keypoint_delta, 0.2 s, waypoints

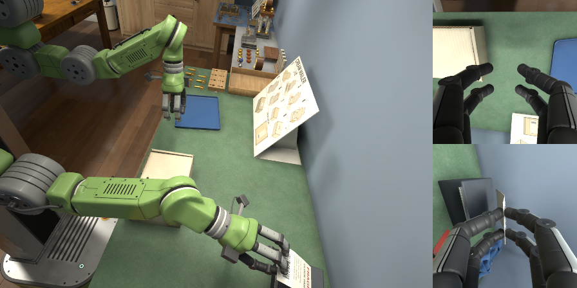R 197 502 173, 87 41 -27, 39 -91 -12, 0, tips 18 -7 146, 18 6 146, -18 6 147, -18 -7 146. L -81 500 636, 6 99 -14, 12 13 98, 34, tips 18 25 147, 18 -25 147, -18 -25 147, -18 25 147. Base. Camera 1495, 8 70 71, 99 -12 0

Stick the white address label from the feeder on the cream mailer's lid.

R498478500500500501500500501t500502499i500497499m500495498r500504498 L500500500500500505499499496t500500500i500500500m500500500r500500500
